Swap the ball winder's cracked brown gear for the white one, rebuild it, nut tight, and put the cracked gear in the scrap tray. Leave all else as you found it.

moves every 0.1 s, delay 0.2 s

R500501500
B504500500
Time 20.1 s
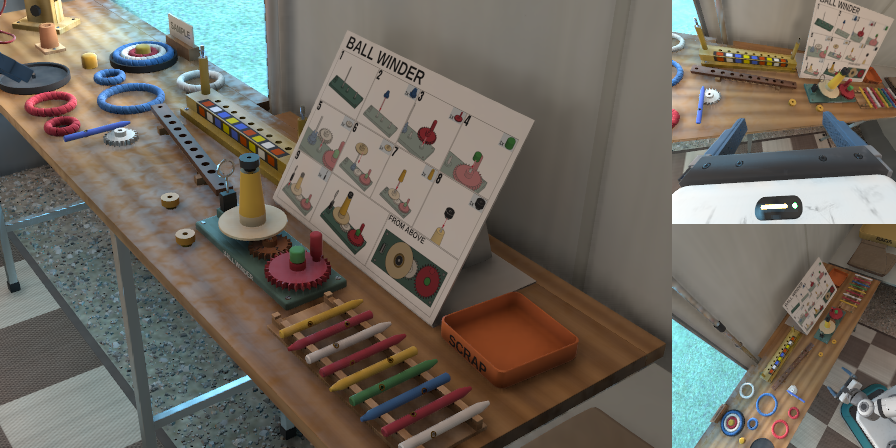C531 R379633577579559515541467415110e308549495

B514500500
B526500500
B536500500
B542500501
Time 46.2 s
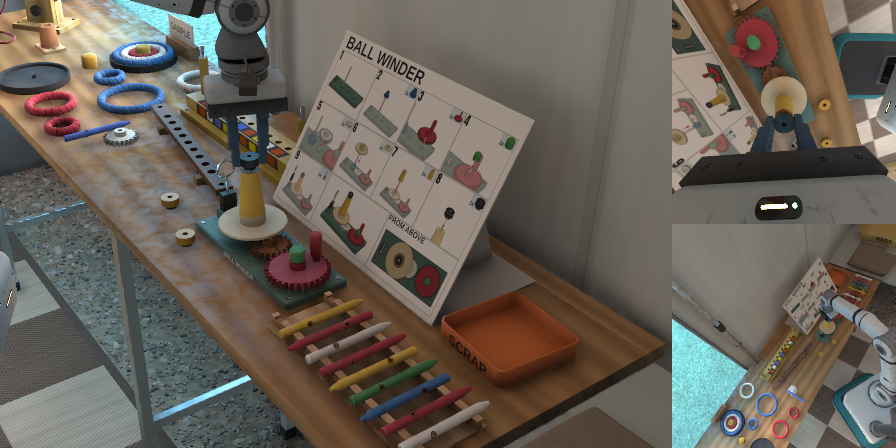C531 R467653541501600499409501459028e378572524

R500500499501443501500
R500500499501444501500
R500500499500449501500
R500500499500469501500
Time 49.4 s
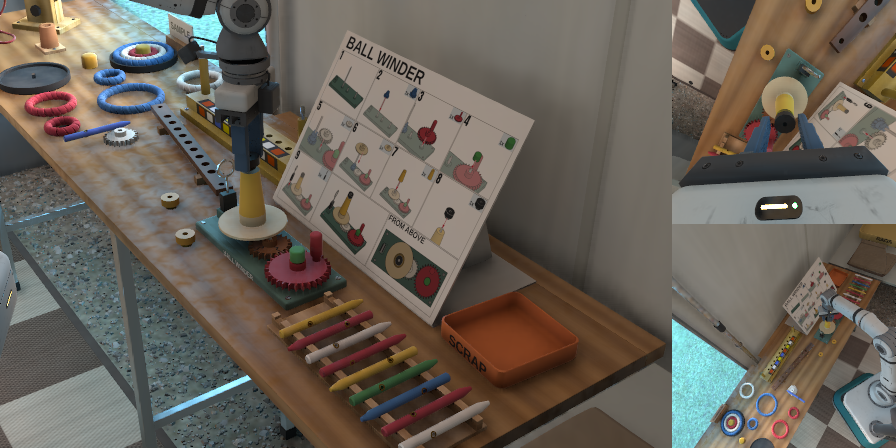C531 R467653541500600500551500586039e378572524

R499501500499556500500
R499501500499556500500
R500501500499555500500
R500501500499555500500
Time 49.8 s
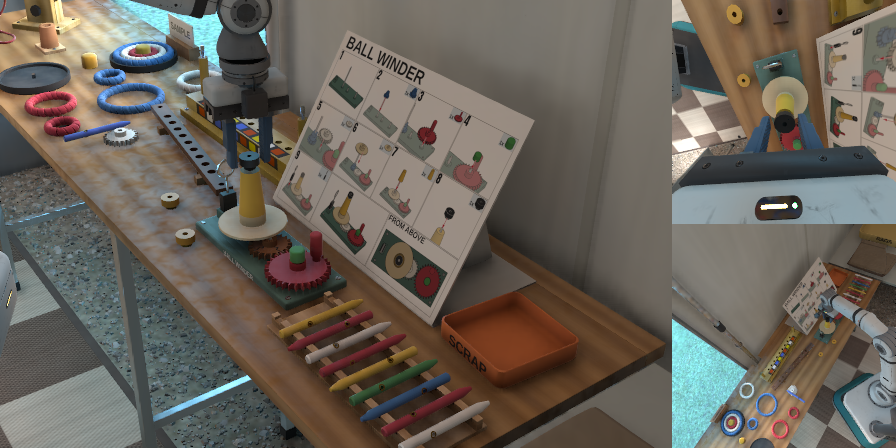C531 R467653541500600500598500520039e378572524

R500501500499556500500
R500501500499556500500
R500501500499555500500
R500501500500550500500
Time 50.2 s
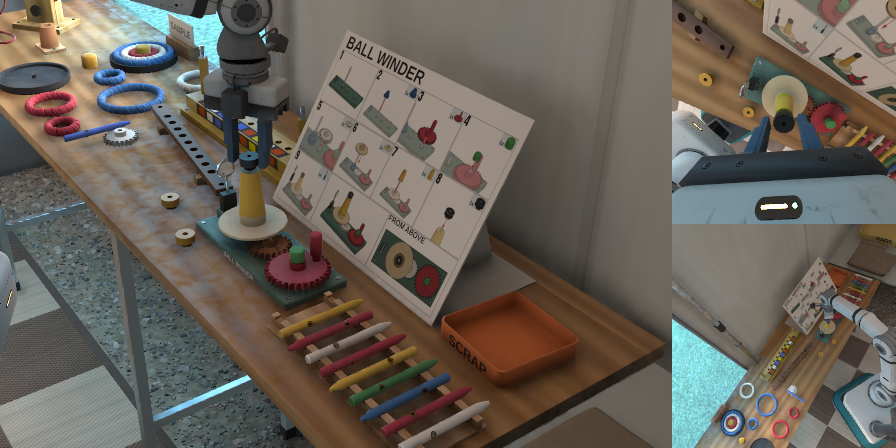C531 R467653541500600500581500442039e379572524

R500501500500531500500
hold
hold
R500501500500500500485
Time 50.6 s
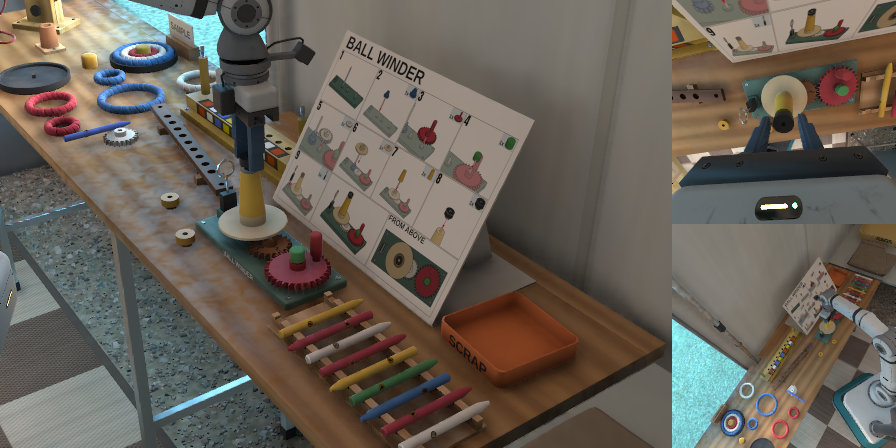C531 R467653541500600500545500411039e379572524

hold
hold
hold
hold
hold
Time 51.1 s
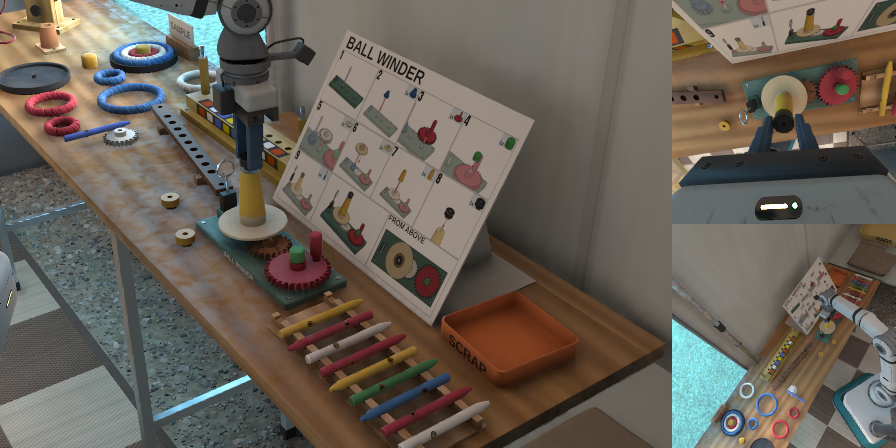C531 R467653541500600500545500411029e379572524

R500501499500495500493
R500501499500475499504
R500501499500455499500
R500501499501445500500
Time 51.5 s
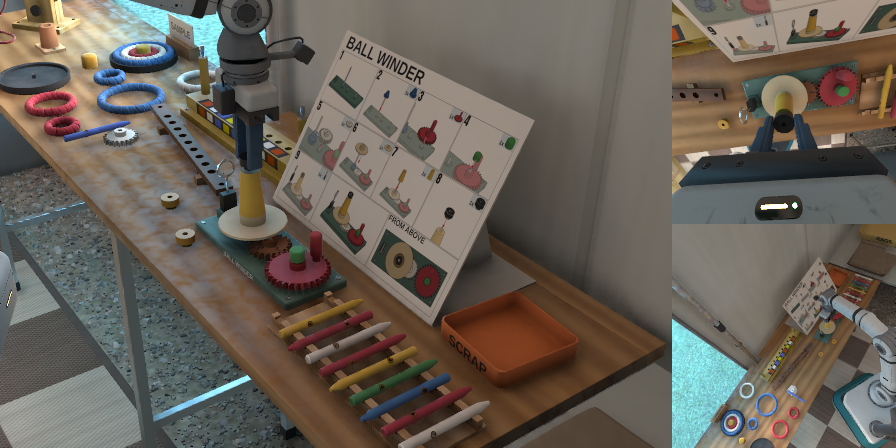C531 R467653541500600500558500419029e378572524

R500501499501444500500
R500501500501444500500
R500501500501444500500
R500501500502444500500
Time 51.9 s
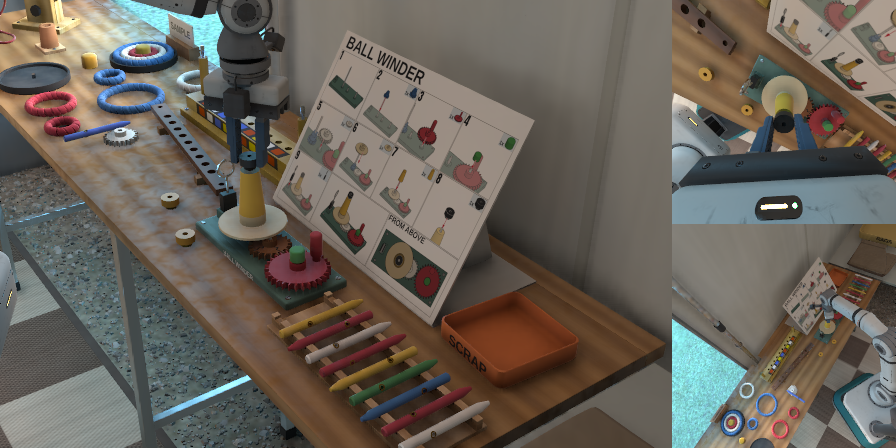C531 R467653541500600499599500486029e379572524

R499501500502444500500
R499501500501444500500
R499501500501444500500
R499501500502444501500
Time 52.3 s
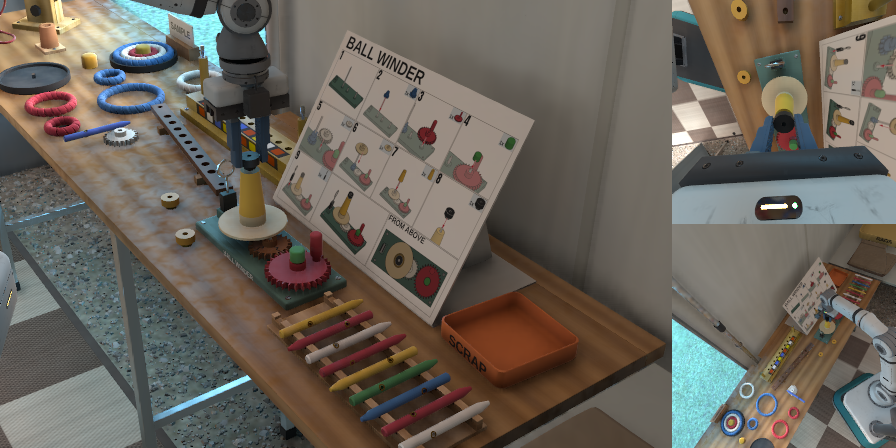C531 R467653541501600499577500563029e378572524

R499501499501444501500
R499501499501444500500
R499501499502444500500
R499501499502445501500
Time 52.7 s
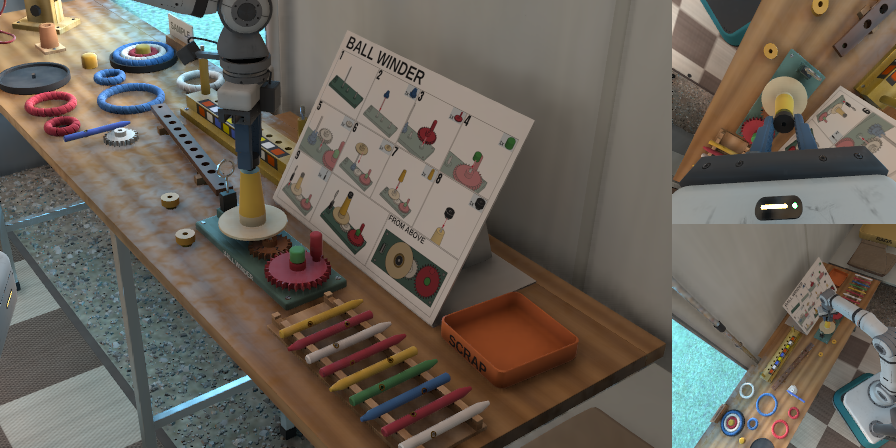C531 R467653541501600499506501600029e378572524

R499501499501445501500
R499501499501444501500
R499501499502444501500
R499501499502444501500
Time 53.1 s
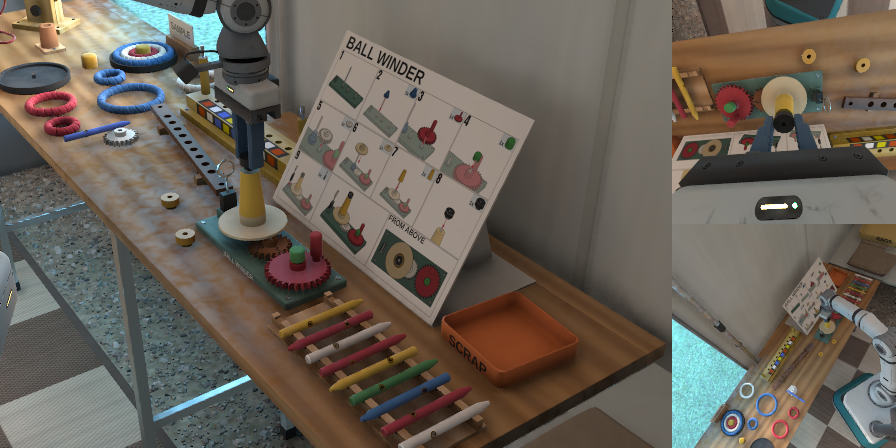C531 R467653541501600499431501572029e378572525

R499501499501444501500
R499501499501445501500
R499501499501445501500
R499501499501444501500
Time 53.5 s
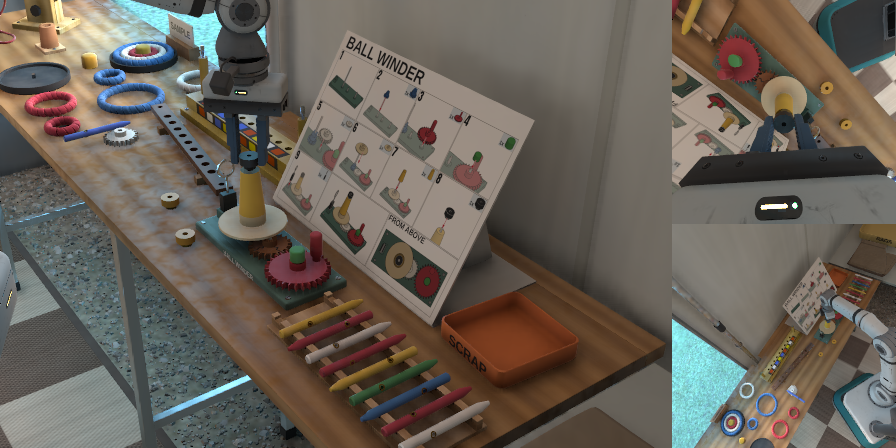C531 R467653541501600500400501499029e378572524

R499500499501444501500
R500500499500444501500
R500500499500444501500
R500500499500444501500
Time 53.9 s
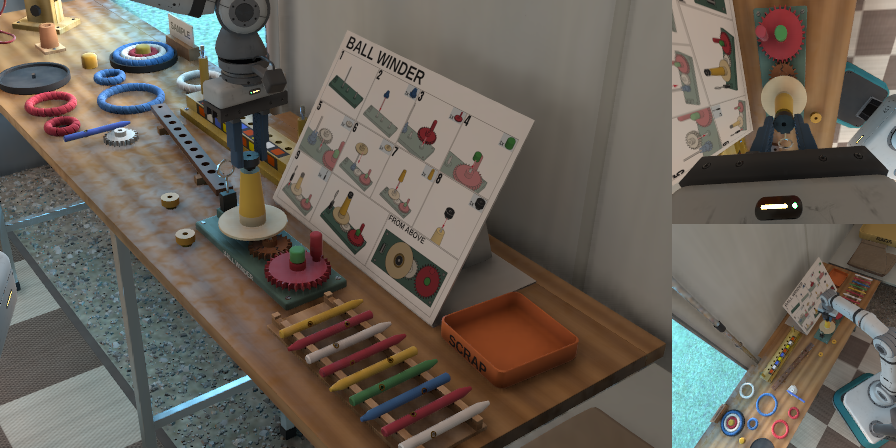C531 R467653541501600500433501426029e378572524

R500500499500450501500
R500500499500470500500
R500500499500489500500
hold
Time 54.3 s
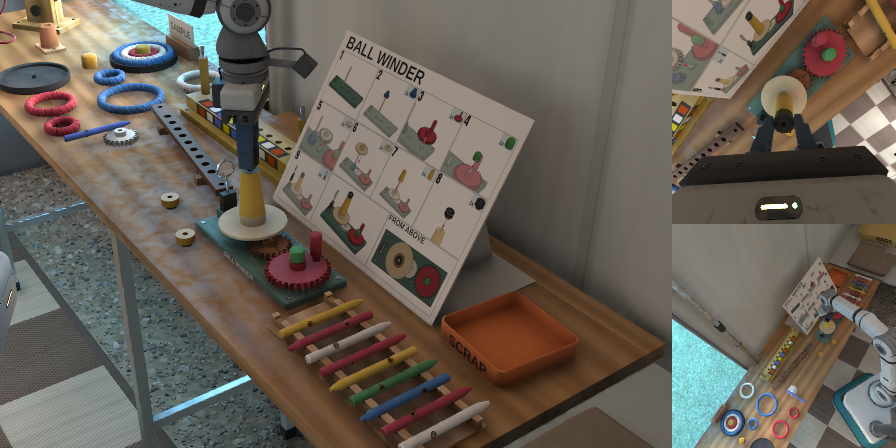C531 R467652541501600500493500400029e378572524

hold
R500501500500500500500
hold
hold
hold
R500501500500500500510
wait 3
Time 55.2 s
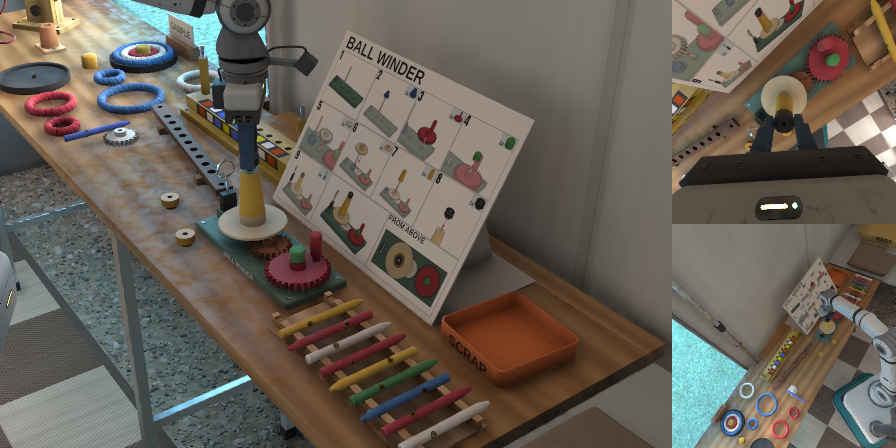C531 R467652541501600500496500400029e378572524

R500501500500503500500
R500501499500521501500
R500501499500542501500
R500501499499553500500
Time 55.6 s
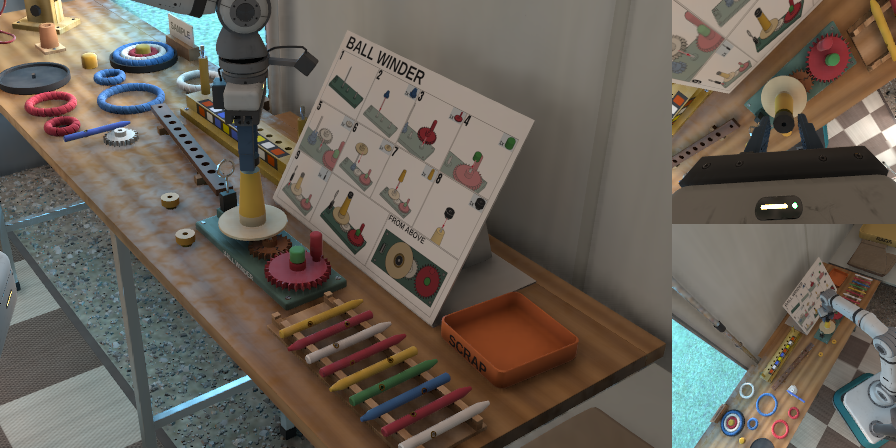C531 R467652541501600500490500400039e378572524

R499501500499556500500
R499501500499556500500
R500501500499556500500
R500501500499555500500
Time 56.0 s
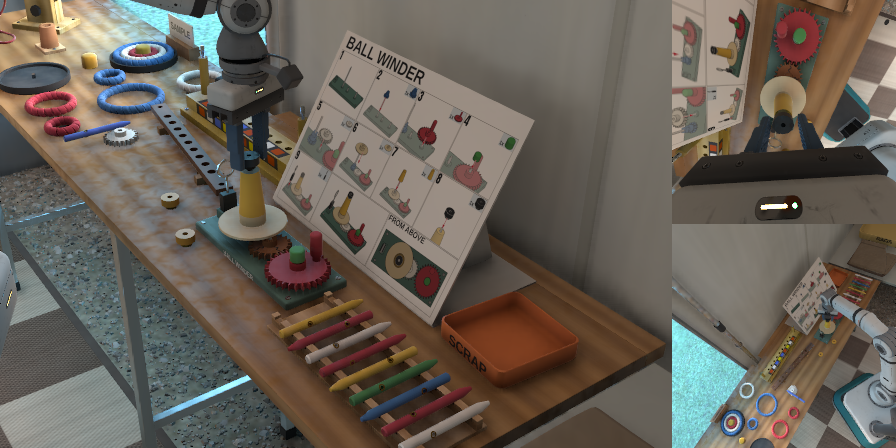C531 R467653541500600500424500436039e378572524

R500501500499555500500
R500501500499556500500
R500501500500556500500
R500501500500556500500
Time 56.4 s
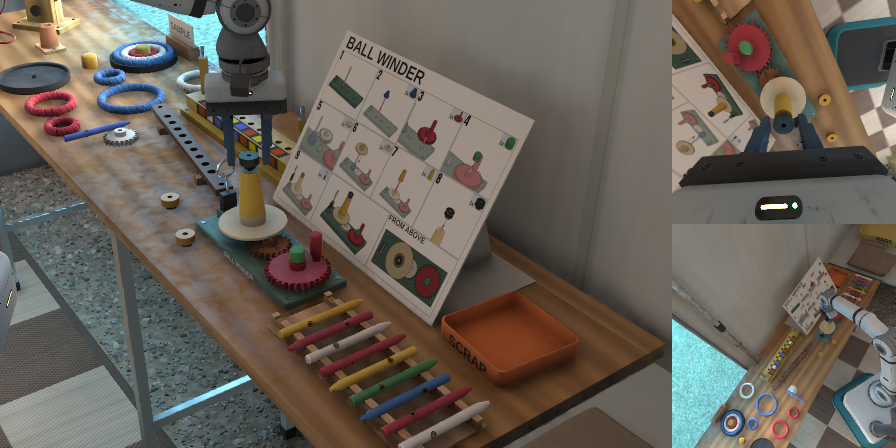C531 R467653541500600500401500512039e378572524

R500501500499555501500
R500501500499555501500
R500501500499556500500
R499501500499556500500
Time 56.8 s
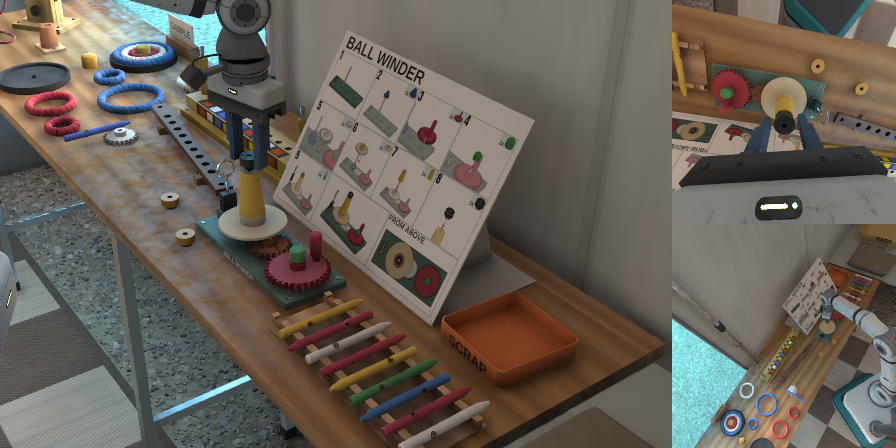C531 R467653541500600500441500581039e379572524

R500501500499556500500
R500501500500555500500
R500501500500555500500
R500501500499556500500
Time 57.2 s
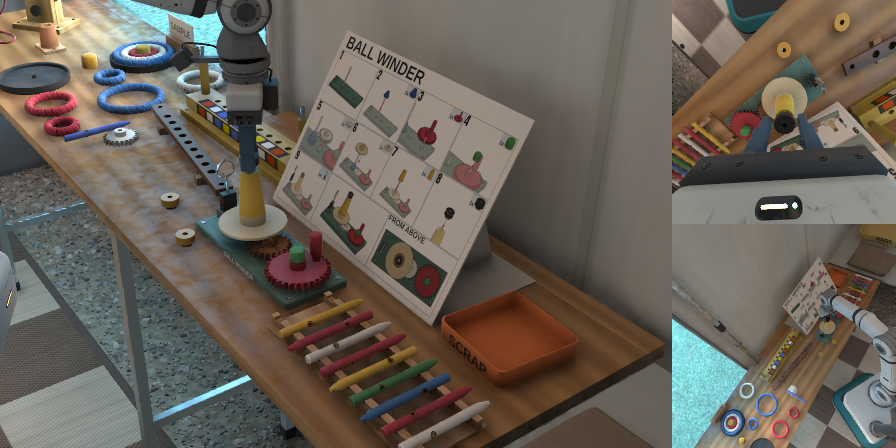C531 R467653541500600500520500598039e378572524

R500501500499556500500
R500501500499556500500
R499501500499556500500
R500501500499555500500
